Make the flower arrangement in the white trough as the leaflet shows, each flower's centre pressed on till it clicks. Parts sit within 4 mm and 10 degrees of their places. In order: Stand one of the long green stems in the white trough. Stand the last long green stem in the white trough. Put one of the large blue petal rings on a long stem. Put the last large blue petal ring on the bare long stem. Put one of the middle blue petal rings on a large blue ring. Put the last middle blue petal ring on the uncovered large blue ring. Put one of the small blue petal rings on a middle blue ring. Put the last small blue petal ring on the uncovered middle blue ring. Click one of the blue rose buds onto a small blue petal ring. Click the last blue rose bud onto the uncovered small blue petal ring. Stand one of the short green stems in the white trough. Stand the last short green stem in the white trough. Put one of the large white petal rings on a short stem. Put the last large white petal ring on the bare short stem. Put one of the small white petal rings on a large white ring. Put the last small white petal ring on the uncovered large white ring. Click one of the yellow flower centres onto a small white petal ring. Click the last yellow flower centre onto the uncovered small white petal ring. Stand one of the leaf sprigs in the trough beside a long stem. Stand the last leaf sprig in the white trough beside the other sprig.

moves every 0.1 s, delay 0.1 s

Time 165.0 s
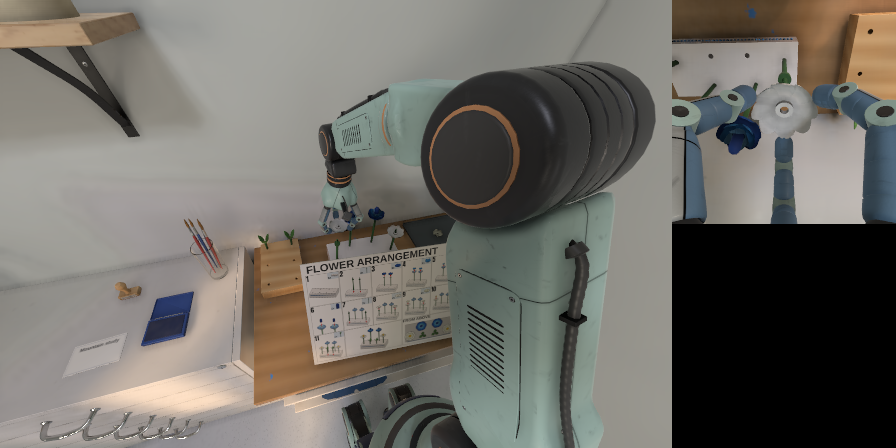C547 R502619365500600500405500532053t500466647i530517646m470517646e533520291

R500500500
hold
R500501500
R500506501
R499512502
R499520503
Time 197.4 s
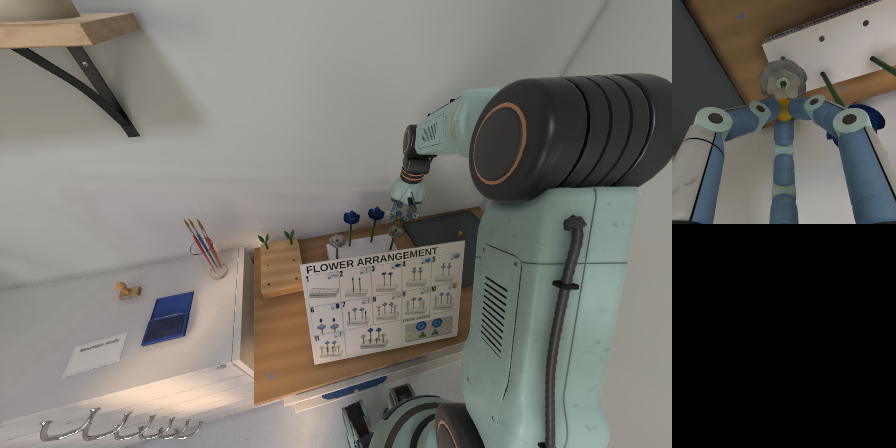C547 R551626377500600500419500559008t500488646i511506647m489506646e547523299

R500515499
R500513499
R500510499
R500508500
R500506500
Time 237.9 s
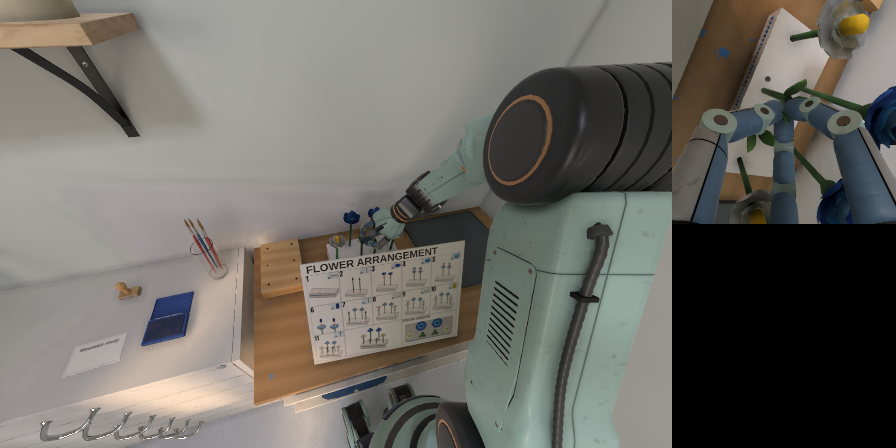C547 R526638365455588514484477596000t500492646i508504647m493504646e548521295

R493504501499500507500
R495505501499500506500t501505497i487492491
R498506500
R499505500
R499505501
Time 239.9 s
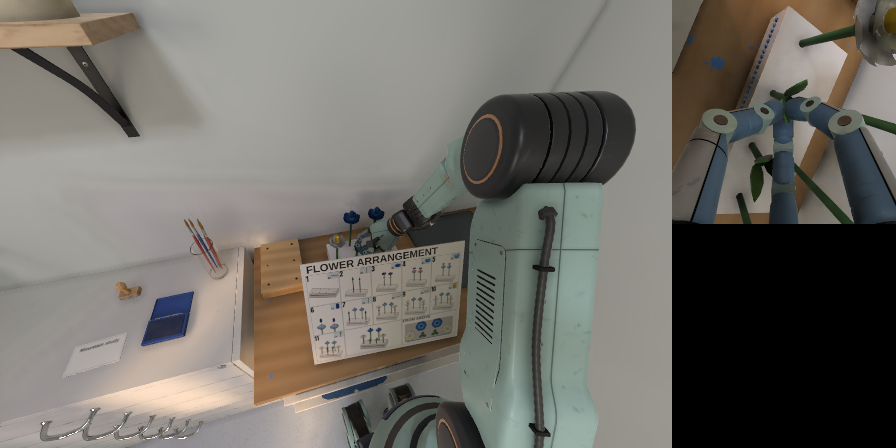C547 R523651366449585513485476596001t500492646i509505647m493503646e549528305

Rt500497500i502501500m497501500
Rt500495500i504502500m496503500
Rt500491500i506504499m493505500
Rt500494501i505503500
Rm496503501
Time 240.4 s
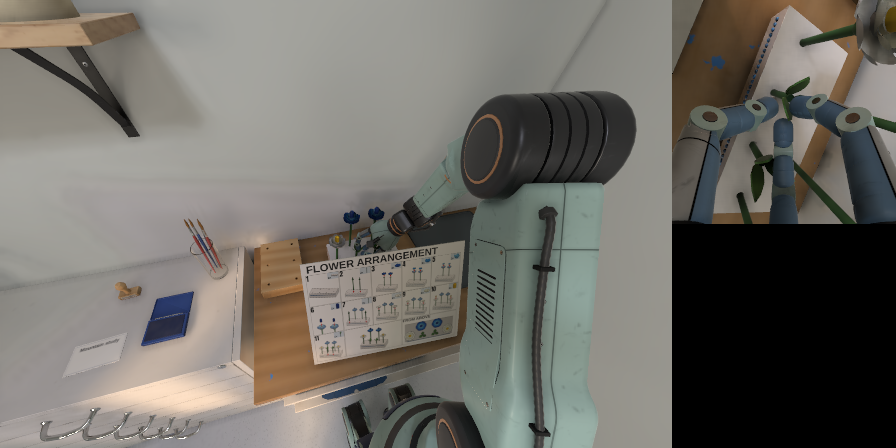C547 R523651366449585513485476596016t500483646i514508646m487507646e549528305

hold
Rm498501501
hold
hold
hold
R504494499m498500501
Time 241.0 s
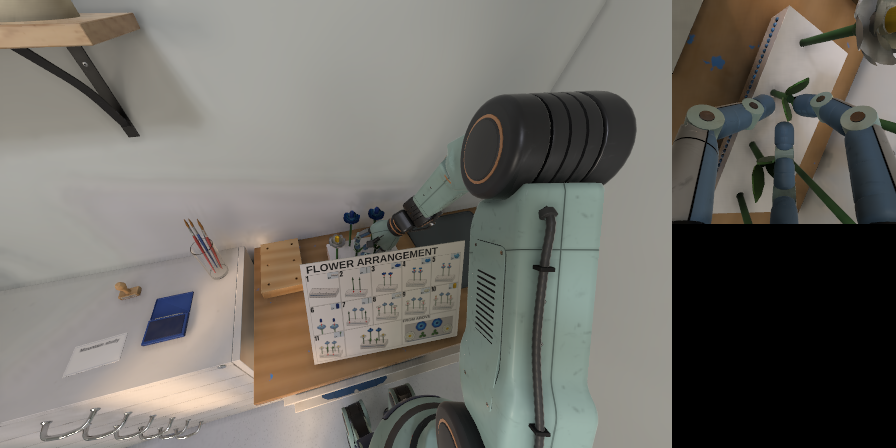C546 R523651366449585513485476596018t500483647i515509647m486509646e549528305

R509486498
R514475495
R516466492500499499500m501500500
R512460487500497495500
R507456483499495491500
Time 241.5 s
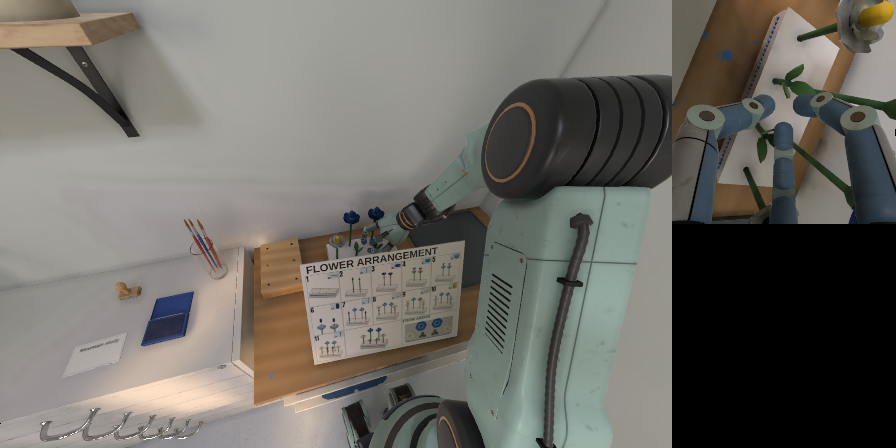C547 R529639363450585513484476596019t500483647i515509647m484509647e550520293

R503454480498494489500
R500454480498493488500
R499452485498493487500
R498450493498493487500
R496450502498493487500
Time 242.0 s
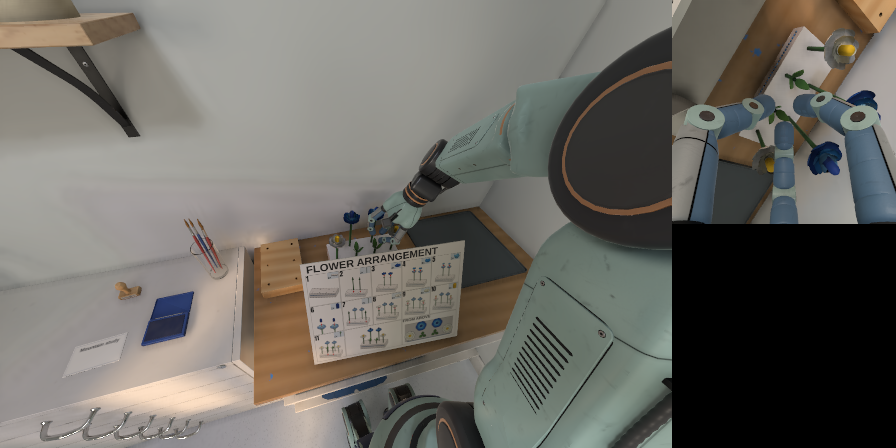C546 R531613354468595507469483593019t500483647i515509647m485509647e546511272

R494452511498493487500
R492454519498493487500
R492456524498493488500
R492460526499493489500
R493466523499494491500
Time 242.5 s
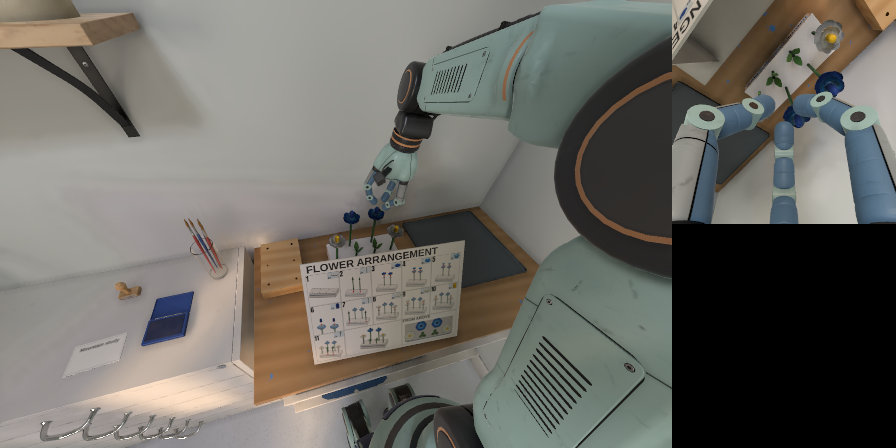C546 R529588362491600501454495589019t500483647i515509647m485509647e544512277

R494475516499496493500
R496484511500497496500
R497493506500499498500
hold
hold
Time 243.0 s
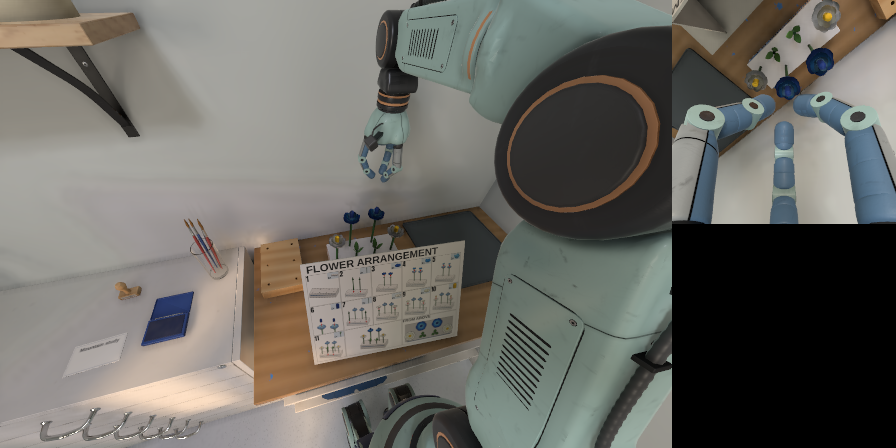C547 R527578369500600500450500586019t500483647i515509647m485509647e542515283

hold
Rt500489500i509505500m491505500
R501500500500499500500
hold
hold
hold
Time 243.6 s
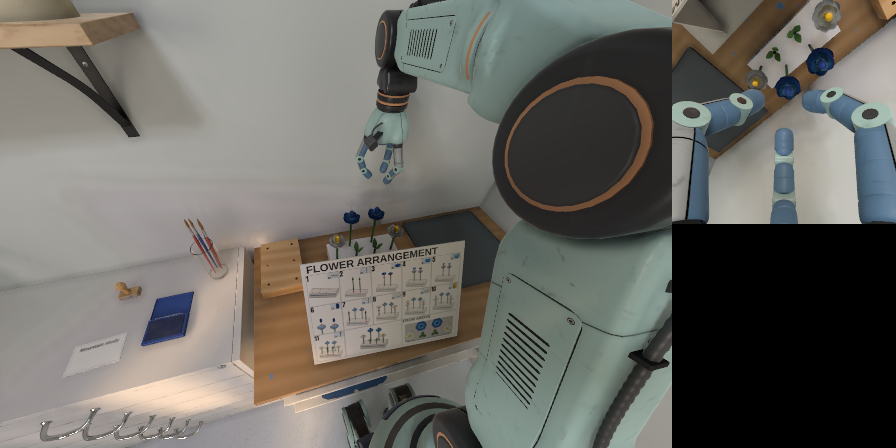C547 R527578369500600500449500586038t500472647i523514647m477513647e542515283

hold
hold
hold
hold
hold
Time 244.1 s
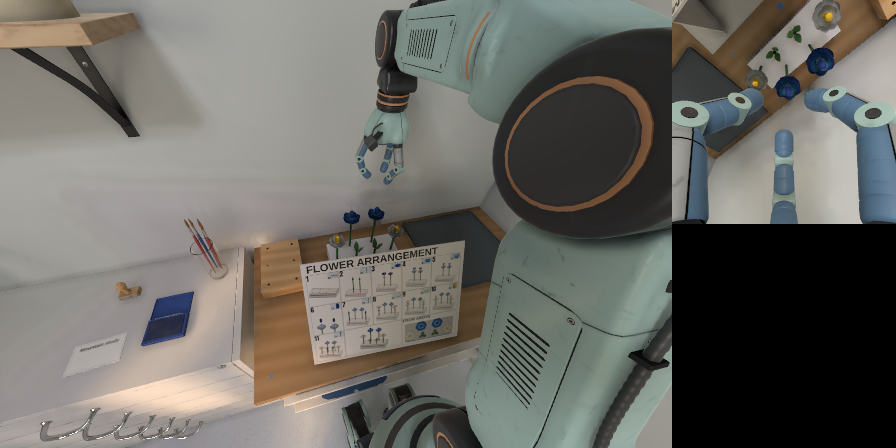C547 R527578369500600500449500586039t500472647i524514647m476514647e542515283

hold
hold
hold
hold
hold
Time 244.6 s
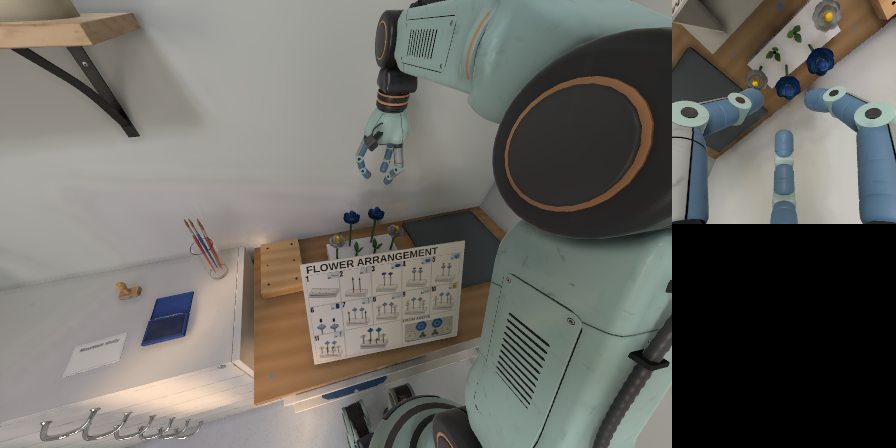C547 R527578369500600500449500586039t500472647i524514647m476514647e542515283

done
